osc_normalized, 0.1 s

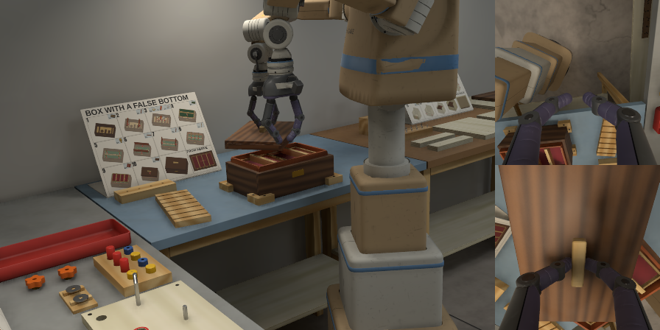R 335 -318 990, 1 -1 -100, -96 28 -1, 11, tips 0 -13 145, 0 15 146. L 293 235 1075, -1 0 -100, 89 46 0, 14, tips 0 15 146, 0 -15 146. Base. Camera 349 1550 1381, 3 -96 -27, -100 -1 -7

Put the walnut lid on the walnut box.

[-0.046, 0.144, 0.004, 0.006, -0.002, -0.199, 1.00, 0.000, 0.000, 0.000, 0.000, 0.000, 0.000, 0.002, 0.004, -0.001, 0.000, 0.000, 0.000, 0.78, 0.000, 0.000, 0.000, 0.000, 0.000, 0.000, 0.000, 0.000, 0.000]
